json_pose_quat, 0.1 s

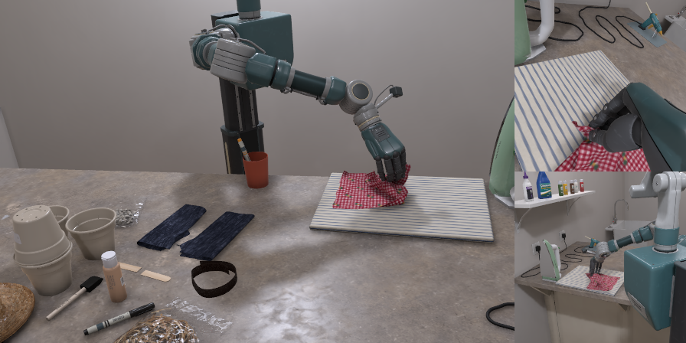R 674 44 976, 6 26 -96, 97 -24 0, 0, tips 15 36 126, 22 49 125, 4 48 126, -13 47 121, -28 49 109. Camera 1573 -815 1558, -81 42 -41, 49 86 -10
{"arm": {"position": [0.674, 0.044, 0.976], "rotation": [0.082, -0.780, -0.612, -0.104], "gripper": 0.000, "thumb": [0.015, 0.036, 0.126], "index": [0.022, 0.049, 0.125], "middle": [0.004, 0.048, 0.126], "ring": [-0.013, 0.047, 0.121], "little": [-0.028, 0.049, 0.109]}}

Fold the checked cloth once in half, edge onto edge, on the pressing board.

{"arm": {"position": [0.668, 0.027, 0.978], "rotation": [0.141, -0.752, -0.623, -0.163], "thumb": [0.016, 0.053, 0.120], "index": [0.020, 0.041, 0.122], "middle": [0.004, 0.044, 0.124]}}
